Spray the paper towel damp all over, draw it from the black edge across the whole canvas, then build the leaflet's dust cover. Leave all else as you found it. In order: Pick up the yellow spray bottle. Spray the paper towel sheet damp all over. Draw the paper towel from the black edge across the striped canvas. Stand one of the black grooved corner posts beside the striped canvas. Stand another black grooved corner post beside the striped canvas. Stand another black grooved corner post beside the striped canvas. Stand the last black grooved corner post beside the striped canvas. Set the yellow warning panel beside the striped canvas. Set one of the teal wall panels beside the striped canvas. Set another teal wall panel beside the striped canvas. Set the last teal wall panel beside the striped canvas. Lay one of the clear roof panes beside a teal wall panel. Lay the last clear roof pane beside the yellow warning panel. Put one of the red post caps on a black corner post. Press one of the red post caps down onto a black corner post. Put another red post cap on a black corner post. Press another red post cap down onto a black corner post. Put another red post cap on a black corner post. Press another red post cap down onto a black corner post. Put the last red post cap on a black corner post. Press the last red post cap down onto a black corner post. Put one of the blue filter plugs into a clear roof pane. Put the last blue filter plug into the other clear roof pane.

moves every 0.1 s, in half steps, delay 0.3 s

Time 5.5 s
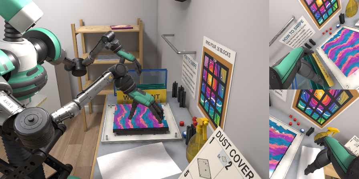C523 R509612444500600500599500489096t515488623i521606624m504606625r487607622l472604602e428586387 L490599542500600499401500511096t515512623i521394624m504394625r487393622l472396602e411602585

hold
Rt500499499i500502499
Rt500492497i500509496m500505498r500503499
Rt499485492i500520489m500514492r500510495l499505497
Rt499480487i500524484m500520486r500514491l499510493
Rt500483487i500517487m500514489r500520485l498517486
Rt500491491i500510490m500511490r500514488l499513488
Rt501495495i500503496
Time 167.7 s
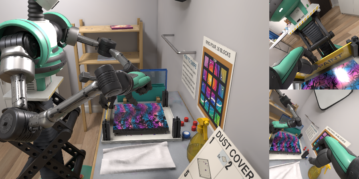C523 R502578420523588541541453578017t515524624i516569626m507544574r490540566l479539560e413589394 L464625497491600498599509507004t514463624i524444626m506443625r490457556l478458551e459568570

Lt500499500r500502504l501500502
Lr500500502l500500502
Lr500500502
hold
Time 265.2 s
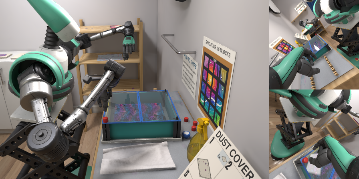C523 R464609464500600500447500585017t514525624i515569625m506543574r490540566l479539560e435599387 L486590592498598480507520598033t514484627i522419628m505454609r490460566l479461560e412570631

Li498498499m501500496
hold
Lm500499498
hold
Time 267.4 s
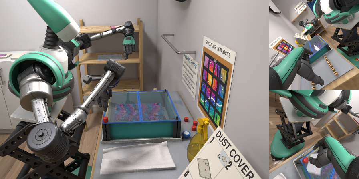C523 R464609464500600500447500585017t514525624i515569625m506543574r490540566l479539560e435599387 L486590592498598480507520598071t515512623i515396624m506456574r490460566l479461560e413570631

Le509522498
Le509520498
L500498500500502500500e511524496
L500498498e515530495
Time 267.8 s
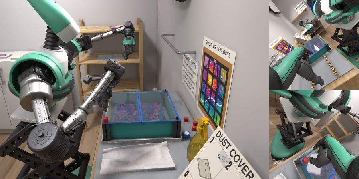C523 R465609464500600500447500585017t514525624i515569625m506543574r490540566l479539560e435599387 L486590592498598480507521598071t515512623i515396624m506456574r490460566l479461560e414573631

Le518536493
Le520544489
Le525550484
L498500498e532556480
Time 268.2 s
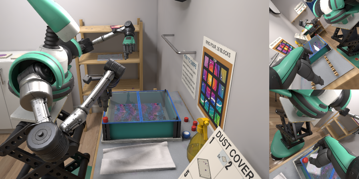C523 R464609464500600500447500585017t514525624i515569625m506543574r490540566l479539560e435599387 L486590592498598479508521598071t515512623i515396624m506456574r490460566l479461560e416578630

Le535554478
hold
hold
hold
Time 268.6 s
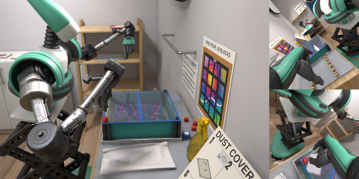C523 R464609464500600500447500585017t514525624i515569625m506543574r490540566l479539560e435599387 L485590592498598479507521598071t515512623i515396624m506456574r490460566l479461560e421588627

hold
hold
hold
hold
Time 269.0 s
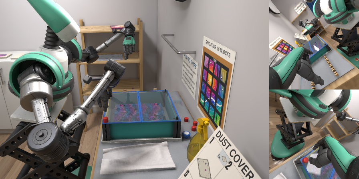C523 R464609464500600500447500585017t514525624i515569625m506543574r490540566l479539560e435599387 L486590592498598480507521598071t515512623i515396624m506456574r490460566l479461560e423592626

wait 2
R510480477506510501500 L521506475499488504500t500491501i500504501e502494500
R520462455512522502500 L542512451501476506500t500485501i500509501e506494499
R527464440514530503500e431442455 L550516436501470506500t500484501i500512501
R530478436516534503500e426448462 L553516433501466506500t500486500
R532484435516536503500e436494482 L557518431499464506500t500486500i500503498
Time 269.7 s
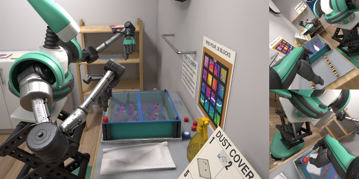C523 R465608462500600502450499586017t514525624i515569625m506543574r490540566l479539560e434598386 L487590590498598479504521598068t515510623i515397625m506456574r490460566l479461560e423592626

R536494423518540503500e448552507 L567522421499460506500t500486500i500506499
R541502412520546504500 L576524410501454508500t500488500i500510499
R539510410519546506500 L579524403501452508500t500497500i500512500
R535514421517540505500 L579526403501452508500t500499500i500512500
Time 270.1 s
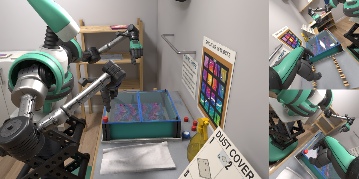C523 R471602450500599513471488595017t514525624i515569625m506543574r490540566l479539560e420590379 L498594576497598479481520596042t515490624i515410626m506456574r490460566l479461560e428593623

R525514444511530504500 L579526405501450508500t500499500i500505500
R515512464508520503500 L579526405501450506500i500505500
R510506481504510501500 L579524405499450506500t500501500i500501500
R506502491502506500500 L579526403499452506500t501488498i501515497m500500498r500500499l500499499
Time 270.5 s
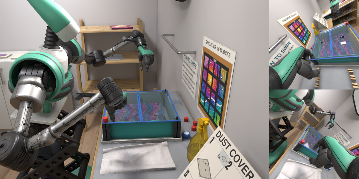C523 R480603433503596527502473596017t514525624i515569625m506543574r490540566l479539560e411605383 L514599557497598479449517585027t515482624i515423625m506456574r490460566l479461560e438597617

R503500496 L579526403501452508500t500498500i500501500m500500499r500500501
R500500498 L579526403501450508500t501487497i501513497m500500499r500500499
L579524403501450506500t499504501i499494501m500500501r500500501l500500501
L579526403501450506500
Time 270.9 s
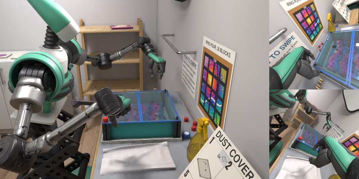C523 R482604427505595531512469594017t514525624i515569625m506543574r490540566l479539560e409608385 L532605534498598478420512559016t516476624i516433624m506456573r490460565l478461559e455599601

L579526403501450508500
L576528406501452508500
L569540415501458506500
L555558431501464504500t500501500
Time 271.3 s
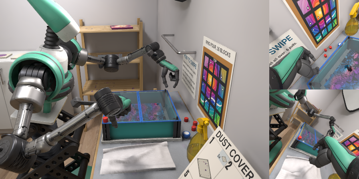C523 R482604427505595531512469594017t514525624i515569625m506543574r490540566l479539560e409608385 L546609516498597478405506532017t515475624i515431625m506456574r490460566l478461560e464597586

L532576461502478500500
L513584486e494520479
L502572500e492524499
L500548502e494518501
